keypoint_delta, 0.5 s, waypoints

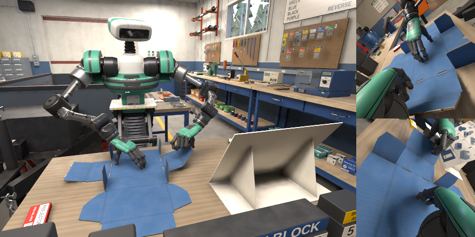R -213 438 768, 2 100 -1, 100 -2 -10, 96, tips 16 -13 122, 21 106 124, 3 113 124, -12 107 121, -28 103 103. L 19 392 800, -13 99 -8, 85 16 51, 29, tips 16 -16 107, 16 -77 107, 6 -43 74, -10 -40 66, -22 -39 59. Base. Camera 1252, 0 29 96, 100 0 0

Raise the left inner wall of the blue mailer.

R500512499499497504490503507t500505501i500500500m501480504r500500500l500502500 L486488495496499500504501504t499500500i500500501m500500501r500501500l500501500 B500500501
